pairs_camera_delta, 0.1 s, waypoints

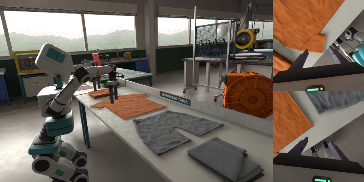R -181 74 1413, 5 97 25, -20 25 -95, 93. L -412 -24 1826, 6 96 26, -19 26 -94, 93. Base. Camera 1417, -5 -97 -25

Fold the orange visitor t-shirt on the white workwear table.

R: position x=+9 y=+11 z=+11 rotation rx=+0.3 ry=+4.8 rz=+1.1 grip=-8 | L: position x=-6 y=+14 z=+5 rotation rx=+0.1 ry=+4.6 rz=+1.8 grip=-8 | base forward=+1 left=+0 turn_left=+0.0
